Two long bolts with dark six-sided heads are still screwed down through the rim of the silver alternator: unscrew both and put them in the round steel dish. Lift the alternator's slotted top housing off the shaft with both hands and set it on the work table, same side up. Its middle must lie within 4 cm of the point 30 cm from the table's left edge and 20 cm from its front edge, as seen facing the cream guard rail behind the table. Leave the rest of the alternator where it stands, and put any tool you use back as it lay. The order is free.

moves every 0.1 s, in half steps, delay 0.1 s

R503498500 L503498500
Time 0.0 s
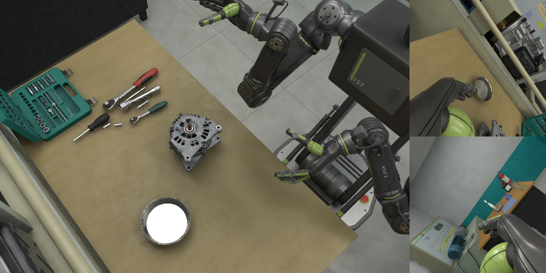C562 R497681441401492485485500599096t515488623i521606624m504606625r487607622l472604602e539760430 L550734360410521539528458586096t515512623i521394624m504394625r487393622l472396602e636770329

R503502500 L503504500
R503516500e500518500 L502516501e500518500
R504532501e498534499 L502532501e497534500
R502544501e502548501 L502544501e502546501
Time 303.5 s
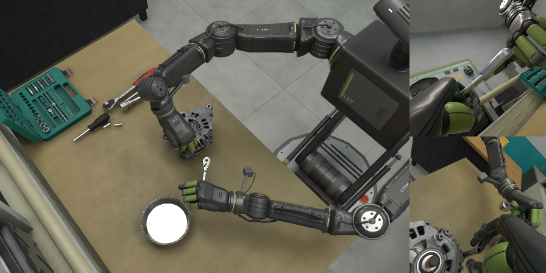C562 R484769389499600501553502415020t515529625i524564626m506565625r490539564l478540558e514731468 L479766346412546509545589492000t524433606i521455562m506460564r490461562l482466550e605754320

R507494498496602499500l501500501
R507494498494594501500
R507496498496588499500
R506496499496586499500l500499501
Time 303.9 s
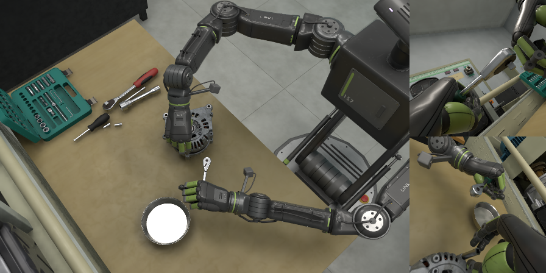C562 R485769389500600501483501401020t515529625i524564626m506565625r490540566l479540559e517728481 L479766346412546509545589492000t524433606i521455562m506460564r490461562l482466550e605754320

R506498499497586500500
R504496498498588499500
R504496498498594499500
R504498498498600499500
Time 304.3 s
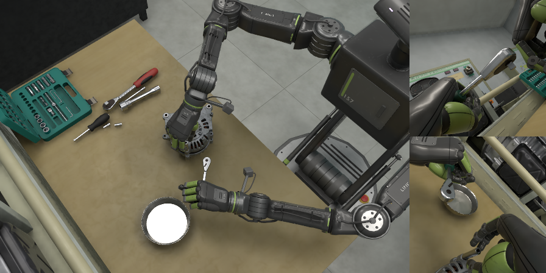C562 R485769389500600500426500432020t515529625i524564626m506565625r490540566l479539560e517726480 L479766346412546509545589492000t524433606i521455562m506460564r490461562l482466550e605754320

R503498497498604499500
R501498498498608499500
R501498498500610497500e486496401
R503498500501594498500
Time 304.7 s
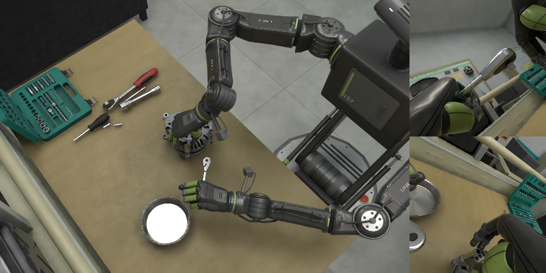C562 R485769389500600499400500503020t515529625i524564626m506565625r490540566l479539560e513726463 L479766346412546509545589492000t524433606i521455562m506460564r490461562l482466550e605754320

R504498501503552500500
hold
hold
hold
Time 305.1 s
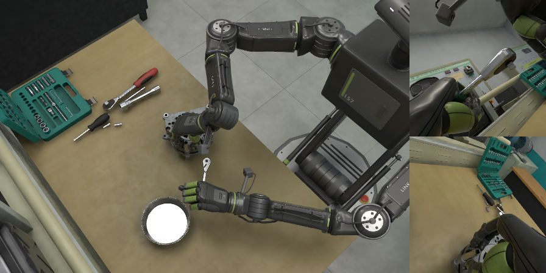C562 R485769389499600500406500535020t515529625i524564626m506565625r490540566l479539560e513726457 L479766346412546509545589492000t524433606i521455562m506460564r490461562l482466550e605753320

hold
Rt500504500i500495500m500496500
Rt500506500i500493500m500495500
Ri500493500m500495500
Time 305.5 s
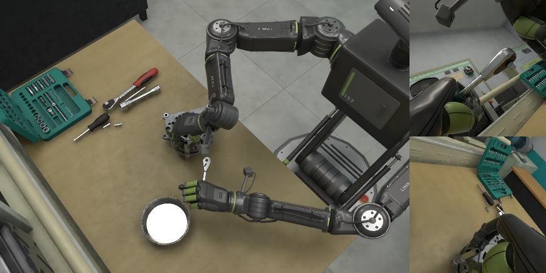C562 R485769389500600500406500535016t515531625i524562626m506563626r490540566l479539560e513726456 L479766346412546509545589492000t524433606i521455562m506460564r490461562l482466550e605753320

Rt500505500m500495500
R503498500t500504499i500496499m500497499l500500499
Rt501508497i499495498m500496498r500501498l501501498
R503498500500498500500t501508497i499494498m500496498r500500497l501500497
